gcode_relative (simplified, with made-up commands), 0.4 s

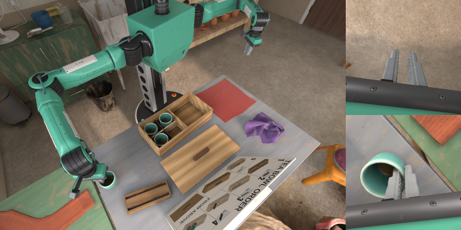R 377 -726 49, 1 1 -100, -69 -72 -1, 6. L 417 384 126, -5 3 -100, -85 52 6, 16. Base. Camera 772 -667 800, -43 42 -80, 73 69 -3

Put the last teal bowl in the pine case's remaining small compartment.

T1 G91 G1 X0.2 Y1.0 Z14.4 A0.0 B0.0 C0.0 S0.1
